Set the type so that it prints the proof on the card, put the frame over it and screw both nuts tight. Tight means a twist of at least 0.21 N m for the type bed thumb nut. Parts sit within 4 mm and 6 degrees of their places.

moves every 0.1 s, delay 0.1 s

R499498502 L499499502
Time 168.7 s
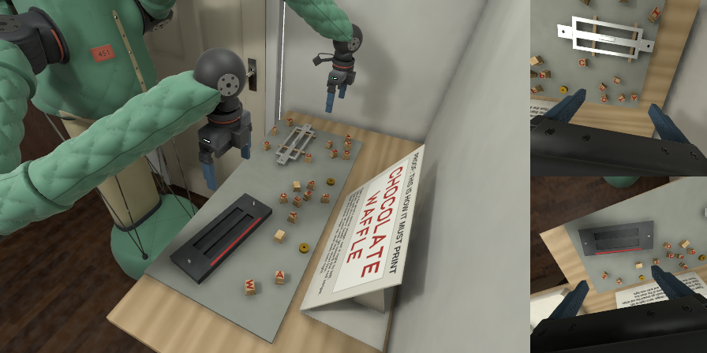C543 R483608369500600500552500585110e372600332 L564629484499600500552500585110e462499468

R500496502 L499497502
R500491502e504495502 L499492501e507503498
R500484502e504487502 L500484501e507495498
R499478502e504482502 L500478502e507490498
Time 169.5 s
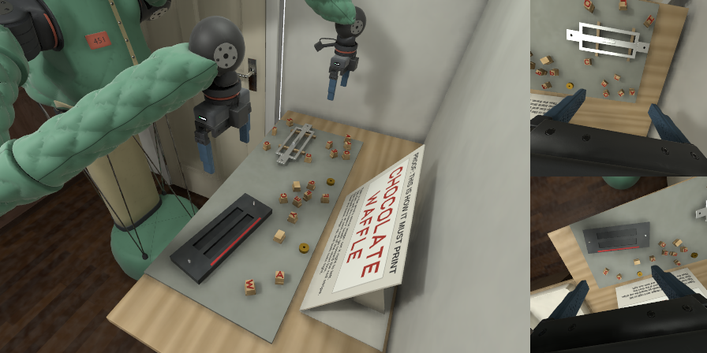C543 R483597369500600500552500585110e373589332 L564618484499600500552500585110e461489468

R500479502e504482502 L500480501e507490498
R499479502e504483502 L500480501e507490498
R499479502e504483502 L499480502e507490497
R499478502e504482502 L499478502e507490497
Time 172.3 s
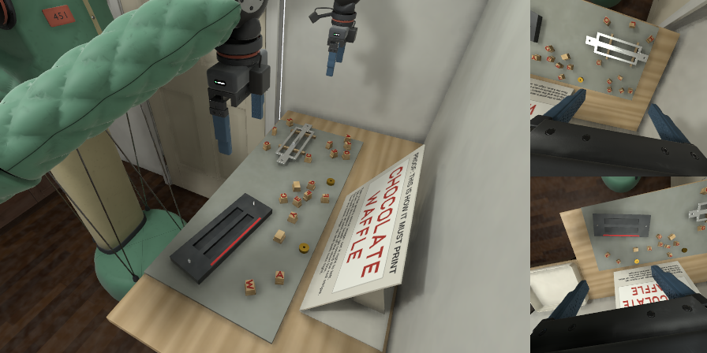C543 R492574357500600500541500591110e387566305 L557596481499600500540500591110e458466452

B512449529
L500499503 B513446531
B513448531
B513447531
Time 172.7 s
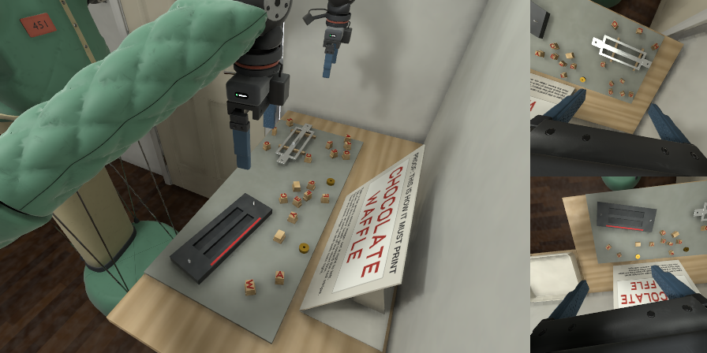C543 R500575348500600500531500595110e399566288 L552595478499600500531500595110e456466441

B513447531
B513446531
B512447530
B512450529
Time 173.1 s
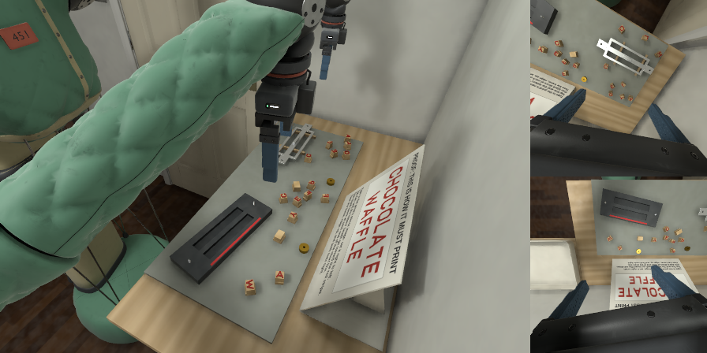C543 R509575340500600500522500598110e414566271 L548596475499600500522500598110e456466429

B512452528
B511454527
B510456526
B509460524
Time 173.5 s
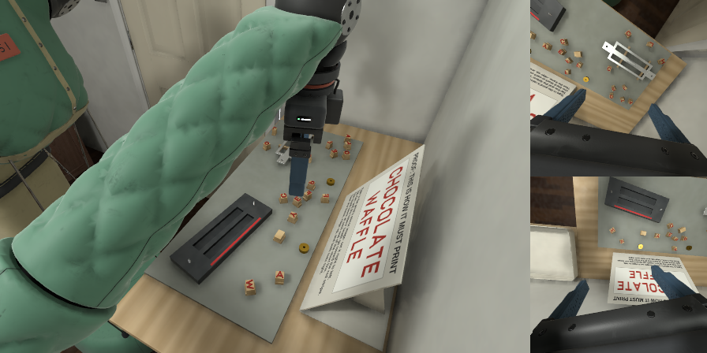C543 R516575334500600500514500599110e428566258 L545595472499600500514500599110e457466418

B509463521
B508466519
B507470517
B506475515
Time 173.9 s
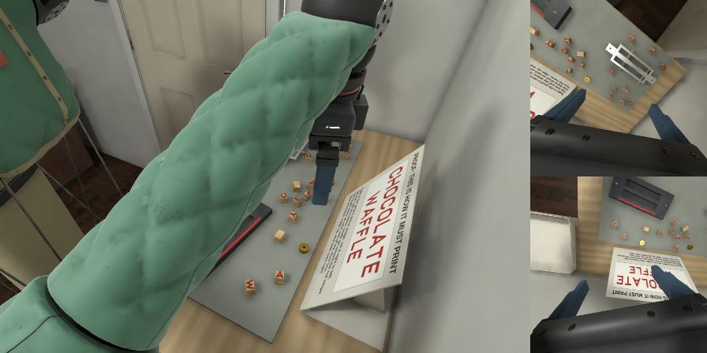C543 R523575330500600500508500600110e440566248 L542595469499600500507500600110e458465410

B504480512
B503484510
B503489507
B502494503
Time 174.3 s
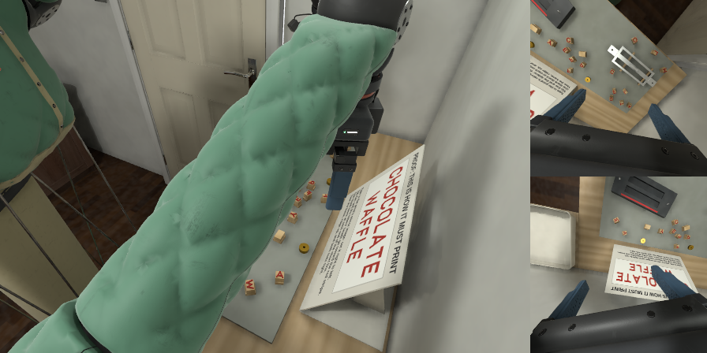C543 R526575329500600500505500600110e447566243 L541596468499600500504500600110e459465406

hold
hold
hold
L502501501
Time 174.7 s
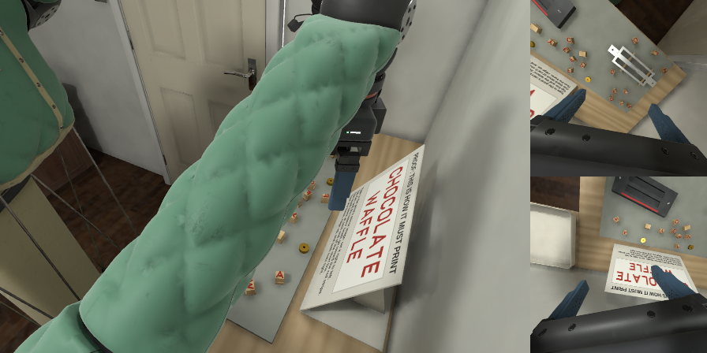C543 R527574328500600500504500600110e448566242 L541596468499600500504500600110e459465404

L508505502
L522513504
L538522507e531541518
L550530510e537551526
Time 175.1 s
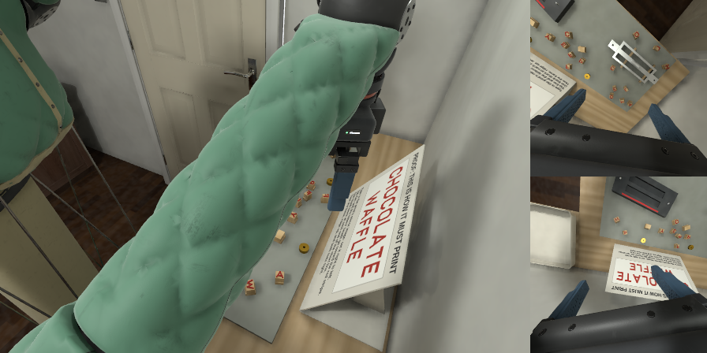C543 R526574328500600500504500600110e448566241 L548599468499600500504500600110e463470406

L558535513500500499500e539560531
L560537512e538567533
L555536511
L543535509500500498500e529576522
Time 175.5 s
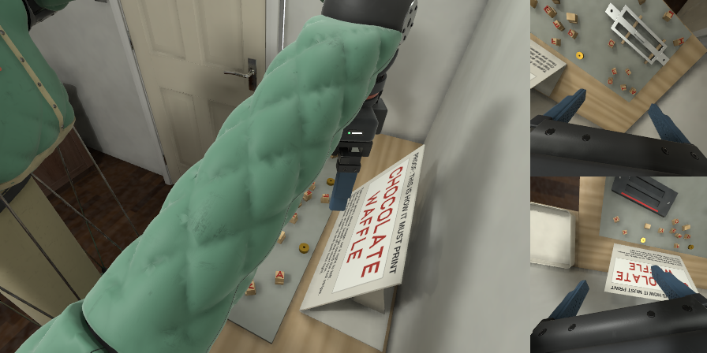C543 R527575329500600500504500600110e448566242 L573615473498600500504500600110e476490417

L529535506e521578508
R497498500 L515535501e513570500
L505535500e510558504
L500532501
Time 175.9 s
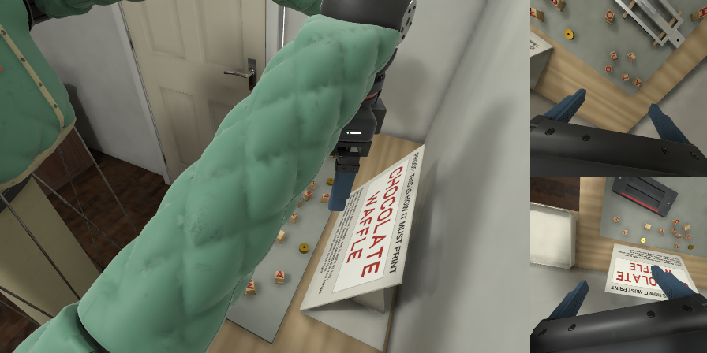C543 R526575328500600500504500600110e448566241 L585631475499600500504500600110e484515419

L500526503
L500516503
L499508502
hold
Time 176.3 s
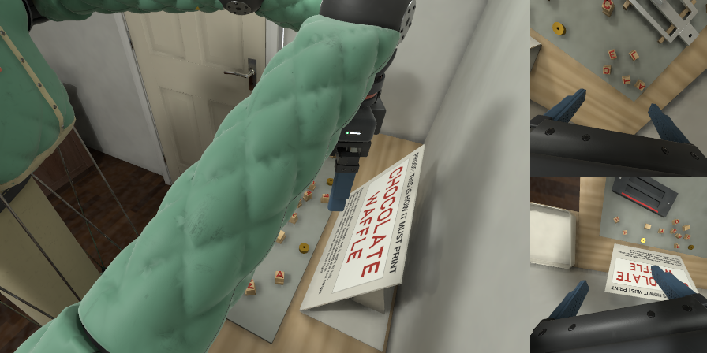C543 R527575328500600500504500600110e448566241 L585641475500600500504500600110e485525420

L497499500
L497498500
hold
hold
